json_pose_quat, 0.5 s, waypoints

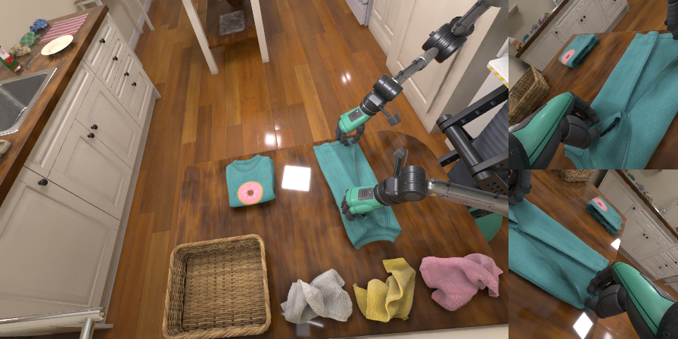R 442 -96 806, -7 -1 -100, 100 5 -7, 9, tips 15 35 124, 21 59 125, 4 59 125, -12 59 122, -28 61 110. L 491 161 812, -8 3 -100, -94 34 9, 8, tips 15 -36 124, 21 -58 125, 4 -59 125, -12 -59 122, -28 -60 109. Base. Camera 681 465 1556, 13 -56 -82, -98 7 -20
{"right": {"position": [0.442, -0.096, 0.806], "rotation": [0.021, -0.690, -0.723, 0.029], "gripper": 0.009, "thumb": [0.015, 0.035, 0.124], "index": [0.021, 0.059, 0.125], "middle": [0.004, 0.059, 0.125], "ring": [-0.012, 0.059, 0.122], "little": [-0.028, 0.061, 0.110]}, "left": {"position": [0.491, 0.161, 0.812], "rotation": [0.025, 0.572, -0.819, -0.034], "gripper": 0.008, "thumb": [0.015, -0.036, 0.124], "index": [0.021, -0.058, 0.125], "middle": [0.004, -0.059, 0.125], "ring": [-0.012, -0.059, 0.122], "little": [-0.028, -0.060, 0.109]}, "base": [0.000, 0.000, 0.000]}

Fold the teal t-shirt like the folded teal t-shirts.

{"right": {"position": [0.442, -0.096, 0.807], "rotation": [-0.029, -0.690, -0.723, -0.025], "gripper": 0.023, "thumb": [0.015, 0.029, 0.125], "index": [0.021, 0.064, 0.126], "middle": [0.004, 0.065, 0.125], "ring": [-0.012, 0.066, 0.122], "little": [-0.028, 0.067, 0.110]}, "left": {"position": [0.491, 0.161, 0.813], "rotation": [-0.013, 0.572, -0.820, 0.024], "gripper": 0.023, "thumb": [0.015, -0.029, 0.124], "index": [0.021, -0.065, 0.125], "middle": [0.004, -0.065, 0.125], "ring": [-0.012, -0.065, 0.122], "little": [-0.028, -0.068, 0.109]}}
